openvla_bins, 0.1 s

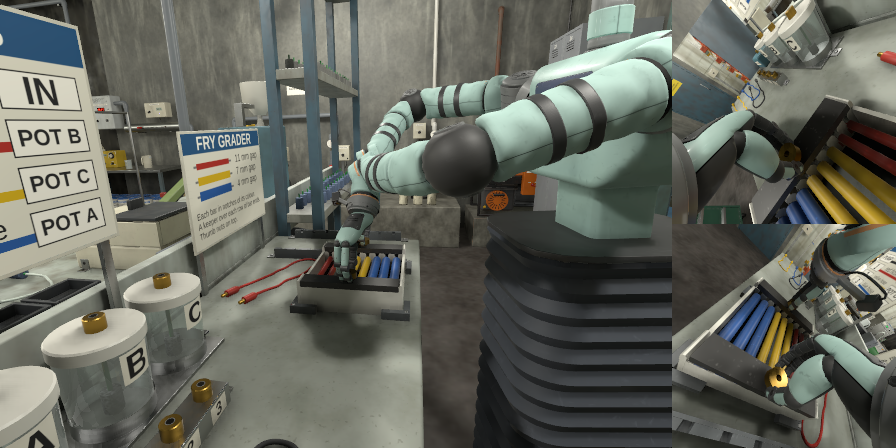R 66 37 891, 4 96 26, -45 25 -86, 23, tips 12 20 104, 18 56 105, 4 55 105. L 24 93 699, 4 97 25, 41 -24 88, 22, tips 13 -20 105, 18 -55 106, 3 -55 105. Base. Camera 1229, -4 -96 -26

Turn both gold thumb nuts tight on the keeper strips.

128 128 128 128 128 128 25 128 128 128 128 128 128 128 128 128 128 128 128 128 128 128 24 128 128 128 128 128 128 128 128 128 128 128 128
